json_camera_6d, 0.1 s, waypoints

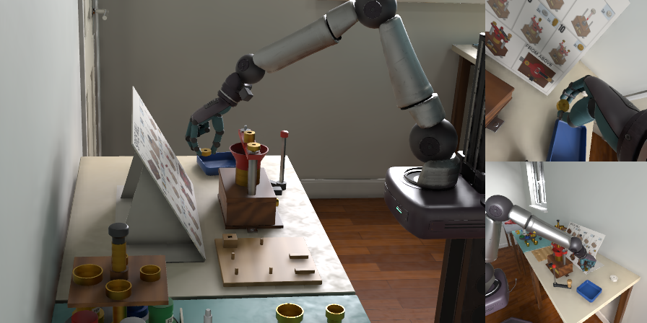R -95 -32 2086, -3 94 35, -98 3 -17, 21, tips 15 28 125, 24 64 126, 6 64 125, -10 43 56, -22 42 51. Base. Camera 801, 4 -93 -35
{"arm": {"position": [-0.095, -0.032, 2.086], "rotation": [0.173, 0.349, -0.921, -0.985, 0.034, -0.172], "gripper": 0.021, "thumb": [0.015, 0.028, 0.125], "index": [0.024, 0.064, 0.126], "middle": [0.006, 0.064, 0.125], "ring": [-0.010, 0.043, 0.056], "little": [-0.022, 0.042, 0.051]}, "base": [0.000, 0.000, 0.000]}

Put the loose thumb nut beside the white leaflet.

{"arm": {"position": [-0.139, 0.018, 2.110], "rotation": [0.139, 0.355, -0.924, -0.990, 0.016, -0.142], "gripper": 0.007, "thumb": [0.017, 0.043, 0.120], "index": [0.023, 0.055, 0.123], "middle": [0.006, 0.058, 0.123], "ring": [-0.011, 0.043, 0.056], "little": [-0.021, 0.041, 0.052]}, "base": [0.000, 0.000, 0.000]}
